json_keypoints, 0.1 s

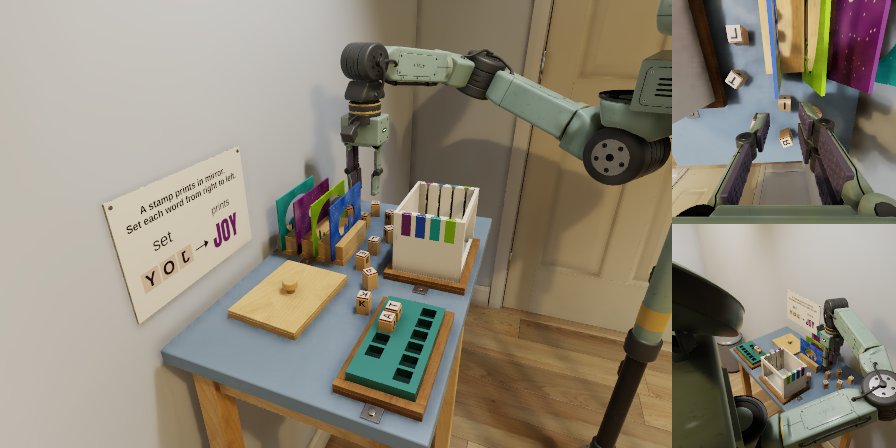R 637 283 101, 0 0 -100, 97 23 0, 33. Base. Camera 118 951 420, 60 -67 -44, -75 -66 -3
{"arm": {"points": [636.7, 282.1, 220.7, 610.5, 276.5, 100.7, 662.6, 288.5, 100.7]}, "base": [0.0, 0.0, 0.000]}

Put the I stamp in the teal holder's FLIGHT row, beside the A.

{"arm": {"points": [636.6, 282.1, 219.7, 610.5, 276.4, 99.8, 662.5, 288.5, 99.7]}}
